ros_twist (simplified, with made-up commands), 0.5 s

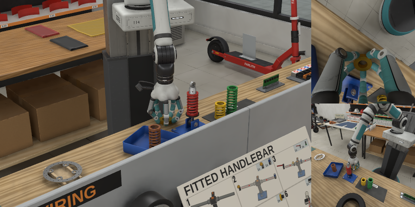R 607 -69 15, -1 0 -100, -5 100 0, 41, tips 0 -28 146, 26 -9 147, 17 23 146, -17 24 146, -29 -9 146. Camera 2231 -593 878, -87 26 -42, 30 95 -2

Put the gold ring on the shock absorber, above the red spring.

twist: {linear: {x: 0.000, y: 0.000, z: 0.083}, angular: {x: 0.00, y: -0.01, z: 0.20}}
gripper: {position: 0.025}
thumb: {thumb_x: 0.000, thumb_y: 0.022, thumb_z: -0.014}
index: {index_x: -0.029, index_y: 0.009, index_z: -0.024}
middle: {middle_x: -0.019, middle_y: -0.026, middle_z: -0.023}
ring: {ring_x: 0.019, ring_y: -0.026, ring_z: -0.024}
little: {little_x: 0.029, little_y: 0.011, little_z: -0.022}
